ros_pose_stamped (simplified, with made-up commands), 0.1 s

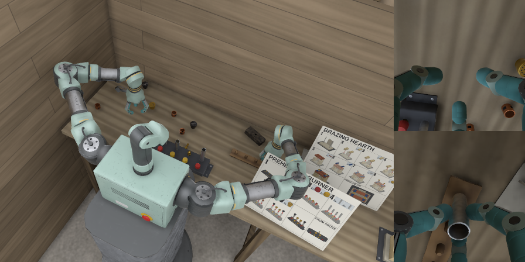R 526 -413 917, 0 0 -100, -98 18 0, 17, tips 0 -17 146, 15 8 146, -14 8 146. L 445 298 990, 0 0 -100, 77 64 0, 44, tips 0 30 146, 26 -15 146, -26 -15 147. Base. Camera -393 -288 2232, 56 17 -81, 41 -90 10
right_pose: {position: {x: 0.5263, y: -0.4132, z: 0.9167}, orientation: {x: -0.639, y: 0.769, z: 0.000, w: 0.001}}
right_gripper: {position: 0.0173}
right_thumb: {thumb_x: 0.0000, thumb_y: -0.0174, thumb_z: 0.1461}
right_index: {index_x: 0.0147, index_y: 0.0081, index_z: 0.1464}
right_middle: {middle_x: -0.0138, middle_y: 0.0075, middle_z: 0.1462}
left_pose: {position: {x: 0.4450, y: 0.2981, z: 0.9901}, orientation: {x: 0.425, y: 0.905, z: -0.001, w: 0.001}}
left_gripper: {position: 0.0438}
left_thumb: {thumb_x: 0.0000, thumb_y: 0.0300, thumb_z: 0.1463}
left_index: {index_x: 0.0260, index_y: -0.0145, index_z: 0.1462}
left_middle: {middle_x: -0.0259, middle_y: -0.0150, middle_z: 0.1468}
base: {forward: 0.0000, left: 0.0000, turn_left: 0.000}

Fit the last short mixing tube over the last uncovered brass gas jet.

right_pose: {position: {x: 0.5270, y: -0.4124, z: 0.9536}, orientation: {x: -0.639, y: 0.769, z: 0.000, w: 0.001}}
right_gripper: {position: 0.0023}
right_thumb: {thumb_x: 0.0000, thumb_y: -0.0110, thumb_z: 0.1431}
right_index: {index_x: 0.0054, index_y: 0.0031, index_z: 0.1422}
right_middle: {middle_x: -0.0055, middle_y: 0.0026, middle_z: 0.1420}
left_pose: {position: {x: 0.4447, y: 0.2983, z: 0.9902}, orientation: {x: 0.425, y: 0.905, z: -0.001, w: 0.001}}
left_gripper: {position: 0.0437}
left_thumb: {thumb_x: 0.0000, thumb_y: 0.0301, thumb_z: 0.1463}
left_index: {index_x: 0.0262, index_y: -0.0145, index_z: 0.1461}
left_middle: {middle_x: -0.0255, middle_y: -0.0148, middle_z: 0.1467}
